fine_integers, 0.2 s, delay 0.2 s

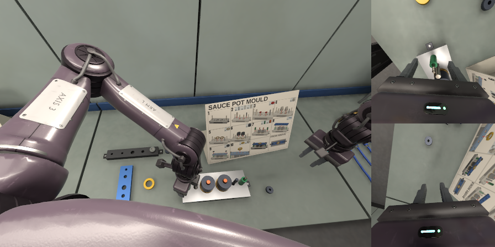R 451 -387 1032, 0 0 -100, 70 72 0, 34. L 287 47 955, 0 0 -100, 98 -17 0, 78. Base. Camera 128 12 1583, 57 13 -81, 21 -98 0
45075,-38710,103217,11808,29102,69,3408,28651,4652,95501,24074,20182,-28,7811,0,0,0

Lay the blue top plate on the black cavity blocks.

45034,-38612,103270,11802,29084,56,3408,28101,13217,98511,26937,16156,-8,7811,-8,4,0
